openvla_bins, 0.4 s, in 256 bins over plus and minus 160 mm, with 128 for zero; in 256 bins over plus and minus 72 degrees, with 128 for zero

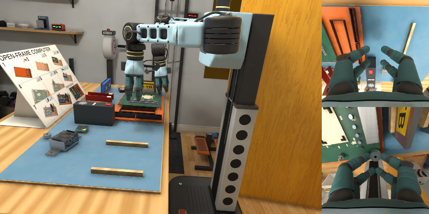R 13 -91 1213, 12 94 33, 17 -35 92, 18, tips 19 -17 130, 19 17 131, -19 7 127, -19 -7 127. L -98 -43 823, -6 93 35, -4 35 -94, 23, tips 19 20 131, 19 -20 131, -19 -20 131, -19 20 131. Base. Camera 396, 6 -93 -35

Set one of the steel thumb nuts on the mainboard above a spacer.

128 128 128 128 128 128 58 128 119 130 128 142 132 128 133 129 128 124 129 79 112 163 128 139 138 80 128 130 128 128 126 128 128 126 128 128 130 128 128 128 128
